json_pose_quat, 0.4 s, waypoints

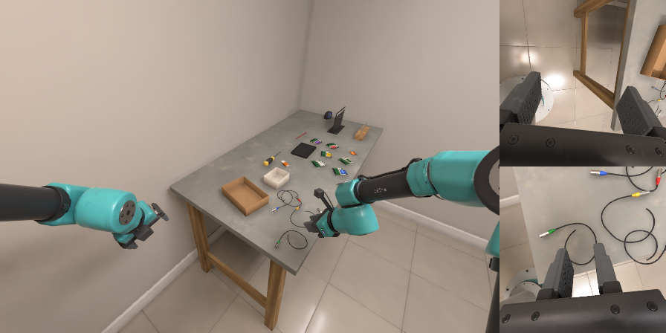R 595 -84 129, 41 56 -72, 84 -54 7, 28. L 370 391 240, 45 13 -88, 79 -52 33, 94. Camera 56 20 719, 80 19 -56, 23 -97 0
{"right": {"position": [0.595, -0.084, 0.129], "rotation": [0.152, -0.808, -0.457, -0.341], "gripper": 0.028}, "left": {"position": [0.370, 0.391, 0.240], "rotation": [0.058, 0.838, 0.489, 0.234], "gripper": 0.094}}

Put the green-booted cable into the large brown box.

{"right": {"position": [0.624, -0.084, 0.108], "rotation": [0.183, -0.806, -0.459, -0.327]}}
